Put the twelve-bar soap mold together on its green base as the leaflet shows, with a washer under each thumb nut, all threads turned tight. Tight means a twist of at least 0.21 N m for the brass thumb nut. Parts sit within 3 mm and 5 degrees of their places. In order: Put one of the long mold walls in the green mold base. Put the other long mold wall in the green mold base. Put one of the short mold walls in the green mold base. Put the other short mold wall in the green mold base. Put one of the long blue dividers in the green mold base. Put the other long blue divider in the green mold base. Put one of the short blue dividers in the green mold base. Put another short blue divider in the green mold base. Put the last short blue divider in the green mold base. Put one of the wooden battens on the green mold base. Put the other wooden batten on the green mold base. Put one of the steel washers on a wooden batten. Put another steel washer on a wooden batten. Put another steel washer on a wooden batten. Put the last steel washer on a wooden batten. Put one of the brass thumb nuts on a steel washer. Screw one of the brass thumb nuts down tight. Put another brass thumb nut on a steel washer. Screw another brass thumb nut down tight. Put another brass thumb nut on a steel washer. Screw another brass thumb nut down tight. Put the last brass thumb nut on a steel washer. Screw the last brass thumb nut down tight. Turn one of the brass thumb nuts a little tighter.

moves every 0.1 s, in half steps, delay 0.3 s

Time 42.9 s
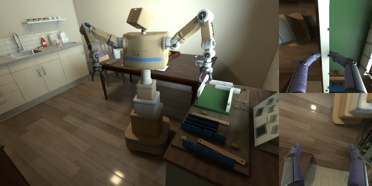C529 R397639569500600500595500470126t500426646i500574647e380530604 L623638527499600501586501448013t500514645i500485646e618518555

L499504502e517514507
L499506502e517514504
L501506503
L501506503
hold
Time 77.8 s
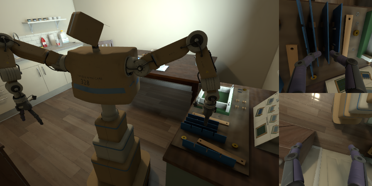C529 R325639429500600500595500470126t500426646i500574647e308530465 L592651424517595528550467580020t500518646i500481646e565537430

L481498468518500488500t500492497i500511496
L484498477513500492500t500498499i500503499e499538466
L490498490508498496500t500494498i500508497
Lt500505502i500496502
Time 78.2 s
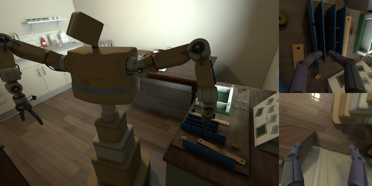C529 R325639429500600500595500470126t500426646i500574647e308530465 L588651416526588541547452574010t500513645i500486645e565547421

L499498502500500500500
Lt500505502i500495503
hold
L499510502
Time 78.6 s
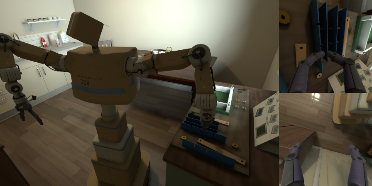C529 R325639429500600500595500470126t500426646i500574647e308530465 L587651415527586544545449573009t500514645i500488645e565549418

L499524502
L501538503
L501544503e506544495
L498538503e503534495
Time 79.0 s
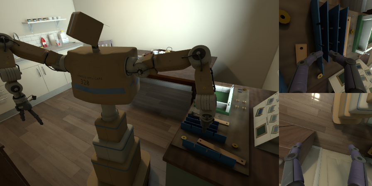C529 R325639429500600500595500470126t500426646i500574647e308530465 L587654415527586544545449573013t500515646i500485647e566552417

L498522503e501518496
L499508502
hold
hold
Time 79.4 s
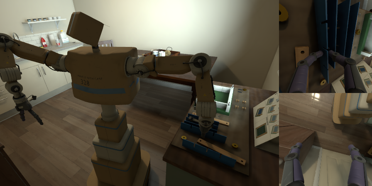C529 R325639429500600500595500470126t500426646i500574647e308530465 L587662415527586544545448573013t500515646i500485647e566559416

hold
Lt500495500i500506500
hold
Lt500495500i500506500
L499496504t500495500i500501499
Lt500498499i500505498
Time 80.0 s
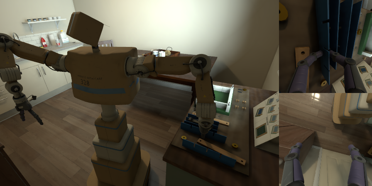C529 R325639429500600500595500470126t500426646i500574647e308530465 L587662415527586544545449573008t500512646i500488647e566560416

Lt500493496i500514493
Lt500488493i500523489
Lt500486493i500523488
L499486502t500486493
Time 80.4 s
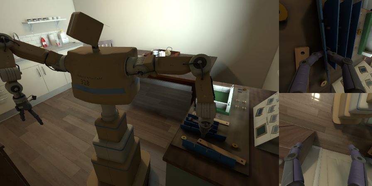C529 R325639429500600500595500470126t500426646i500574647e308530465 L587662415527586544545449573002t500509646i500491647e566560416

L499468502
L498450503
L499440504
L499436504
